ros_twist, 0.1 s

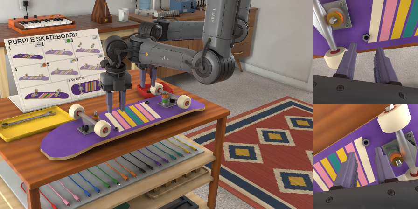R 344 -54 868, 0 0 -100, -76 -65 0, 33. L 360 212 867, 0 0 -100, -76 -65 0, 33. Base. Camera -144 1296 1411, 29 -87 -40, -94 -33 4

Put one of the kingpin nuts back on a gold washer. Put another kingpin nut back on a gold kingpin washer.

right_twist: {linear: {x: 0.001, y: 0.005, z: -0.112}, angular: {x: 0.00, y: 0.00, z: 0.00}}
right_gripper: {position: 0.033}
left_twist: {linear: {x: 0.004, y: -0.002, z: -0.109}, angular: {x: 0.00, y: 0.00, z: 0.00}}
left_gripper: {position: 0.033}
cmd_vel: {linear: {x: 0.000, y: 0.000}, angular: {z: 0.00}}
